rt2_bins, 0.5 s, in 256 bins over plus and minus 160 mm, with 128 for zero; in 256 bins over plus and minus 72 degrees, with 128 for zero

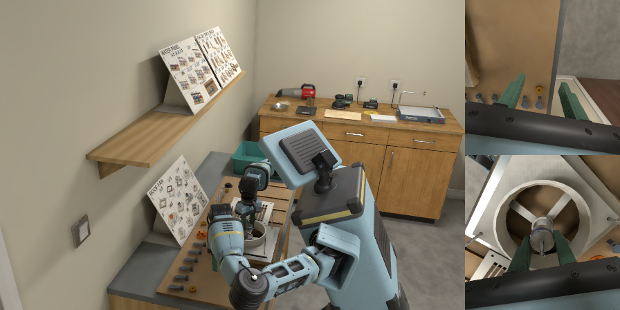R 419 -67 114, 0 1 -100, 57 82 1, 36. L 425 282 182, 1 1 -100, 9 100 1, 58. Base. Camera 33 1363 1141, 28 -86 -42, -95 -32 2

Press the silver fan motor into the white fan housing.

0 129 128 118 128 128 128 255 128 128 128 128 128 128 121 128 128 128
